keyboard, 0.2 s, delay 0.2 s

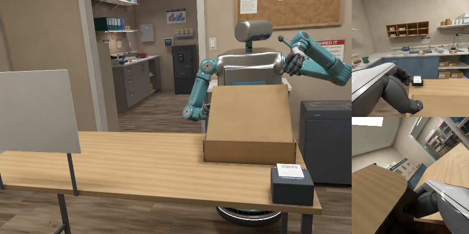R 150 372 1389, 0 0 -100, -100 -1 0, 0, tips 16 41 125, 20 53 124, 5 53 124. L 465 185 1281, -61 77 -21, -16 15 98, 53, tips 15 -13 124, 21 -81 125, 4 -81 125. Base. Camera 536, -2 27 96, 100 7 0

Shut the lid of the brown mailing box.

R> thumb -2 0 0 L> a16 r5 w12 i1 e3 l7 z8 thumb 0 1 0 middle 0 -1 0
